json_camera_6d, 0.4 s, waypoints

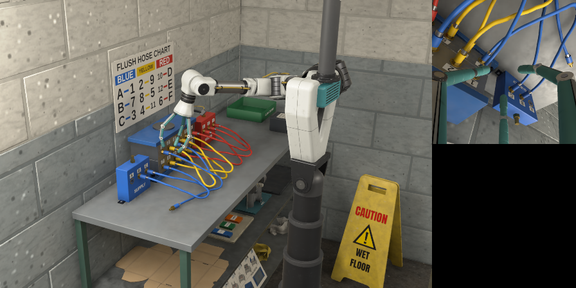R -178 10 2224, -30 90 31, -19 26 -95, 62, tips 0 -36 200, 31 17 200, -35 19 200. Base. Camera 1027, 1 -93 -38
{"arm": {"position": [-0.178, 0.010, 2.224], "rotation": [0.935, 0.342, -0.098, -0.195, 0.261, -0.945], "gripper": 0.062, "thumb": [0.000, -0.036, 0.200], "index": [0.031, 0.017, 0.200], "middle": [-0.035, 0.019, 0.200]}, "base": [0.000, 0.000, 0.000]}

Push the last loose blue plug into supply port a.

{"arm": {"position": [-0.142, 0.054, 2.116], "rotation": [0.899, 0.123, 0.420, 0.377, 0.270, -0.886], "gripper": 0.059, "thumb": [0.000, -0.036, 0.199], "index": [0.031, 0.017, 0.200], "middle": [-0.032, 0.018, 0.200]}, "base": [0.000, 0.000, 0.000]}
